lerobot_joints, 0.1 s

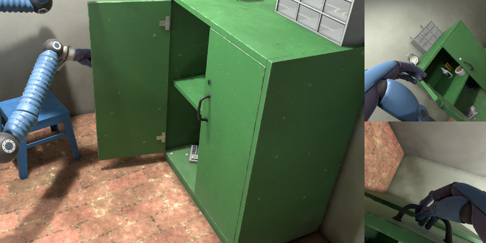R joints 61 9 -52 108 -10 -74 -23, 824 87 548, 75 -40 -53, 48 88 3, 0, tips 17 48 142, 25 58 143, 6 42 140, -10 44 138. L joints 100 25 -38 124 42 -104 46, 716 50 957, 40 -13 -91, -86 28 -42, 116, tips 15 27 139, 23 -111 142, 6 -111 142, -11 -112 137. Torso joints 56. Camera 723 -1621 1395, 23 80 -55, 97 -24 5
{"right_j1.pos": 61.3, "right_j2.pos": 9.0, "right_j3.pos": -51.7, "right_j4.pos": 108.3, "right_j5.pos": -10.0, "right_j6.pos": -73.7, "right_j7.pos": -23.0, "right_grip.pos": 0, "right_thumb_x.pos": 16.8, "right_thumb_y.pos": 48.4, "right_thumb_z.pos": 142.3, "right_index_x.pos": 24.6, "right_index_y.pos": 57.9, "right_index_z.pos": 143.4, "right_middle_x.pos": 5.5, "right_middle_y.pos": 41.9, "right_middle_z.pos": 140.3, "right_ring_x.pos": -10.3, "right_ring_y.pos": 43.8, "right_ring_z.pos": 137.6, "left_j1.pos": 100.0, "left_j2.pos": 25.3, "left_j3.pos": -37.7, "left_j4.pos": 124.5, "left_j5.pos": 42.3, "left_j6.pos": -104.2, "left_j7.pos": 46.0, "left_grip.pos": 100, "left_thumb_x.pos": 15.1, "left_thumb_y.pos": 26.8, "left_thumb_z.pos": 138.8, "left_index_x.pos": 23.1, "left_index_y.pos": -110.9, "left_index_z.pos": 142.2, "left_middle_x.pos": 6.0, "left_middle_y.pos": -110.8, "left_middle_z.pos": 142.1, "left_ring_x.pos": -10.5, "left_ring_y.pos": -111.5, "left_ring_z.pos": 137.5, "t1.pos": 56.4}

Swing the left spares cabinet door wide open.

{"right_j1.pos": 61.3, "right_j2.pos": 9.1, "right_j3.pos": -51.8, "right_j4.pos": 108.5, "right_j5.pos": -9.2, "right_j6.pos": -73.7, "right_j7.pos": -23.4, "right_grip.pos": 0, "right_thumb_x.pos": 13.7, "right_thumb_y.pos": 69.9, "right_thumb_z.pos": 135.6, "right_index_x.pos": 20.0, "right_index_y.pos": 34.9, "right_index_z.pos": 133.4, "right_middle_x.pos": 5.2, "right_middle_y.pos": 33.1, "right_middle_z.pos": 135.5, "right_ring_x.pos": -10.4, "right_ring_y.pos": 43.7, "right_ring_z.pos": 137.6, "left_j1.pos": 100.1, "left_j2.pos": 25.3, "left_j3.pos": -37.6, "left_j4.pos": 124.5, "left_j5.pos": 42.3, "left_j6.pos": -104.2, "left_j7.pos": 46.0, "left_grip.pos": 100, "left_thumb_x.pos": 15.0, "left_thumb_y.pos": 26.8, "left_thumb_z.pos": 138.8, "left_index_x.pos": 23.1, "left_index_y.pos": -110.9, "left_index_z.pos": 142.2, "left_middle_x.pos": 6.0, "left_middle_y.pos": -110.8, "left_middle_z.pos": 142.1, "left_ring_x.pos": -10.5, "left_ring_y.pos": -111.5, "left_ring_z.pos": 137.5, "t1.pos": 56.3}
